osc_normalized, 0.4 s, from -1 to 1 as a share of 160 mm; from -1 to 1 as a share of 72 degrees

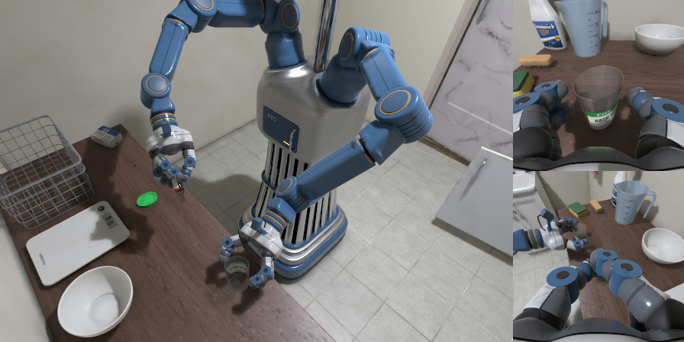R 664 135 210, 30 80 -53, 92 -38 -5, 1, tips 0 -11 117, 17 0 115, -16 25 118. L 661 353 67, 94 16 -31, 17 -99 0, 70, tips 0 47 115, 15 -46 116, -15 -45 116. Camera 873 632 736, -48 -52 -71, -74 67 1

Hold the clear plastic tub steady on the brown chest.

[0.000, 0.000, 0.000, 0.000, 0.000, 0.000, 1.00, 0.000, 0.000, 0.000, 0.000, 0.000, 0.000, 0.000, 0.000, 0.000, 0.003, -0.001, -0.072, 0.000, 0.000, 0.000, -0.09, 0.000, -0.010, 0.004, 0.000, 0.006, 0.003, 0.000, 0.010, -0.002]
